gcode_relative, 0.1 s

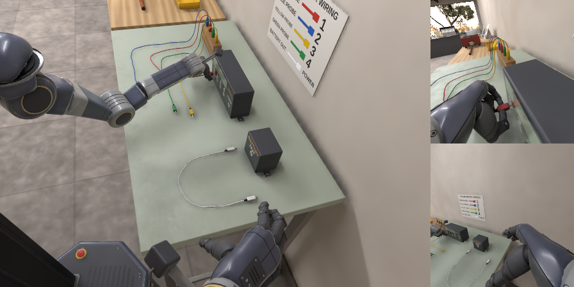R 518 -84 350, -8 69 -72, 89 38 27, 96, tips 15 -12 123, 21 106 124, 4 106 125, -13 107 122, -28 104 102. L 508 719 35, 44 21 -87, 28 -96 -10, 2, tips 17 -34 106, 18 -58 108, 6 -45 63, -10 -43 56, -22 -41 51. Base. Camera 446 -270 800, 7 62 -78, 100 -3 7

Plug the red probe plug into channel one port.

T2 G91 G1 X1.1 Y0.0 Z0.2 A0.0 B0.0 C0.0 S0.0
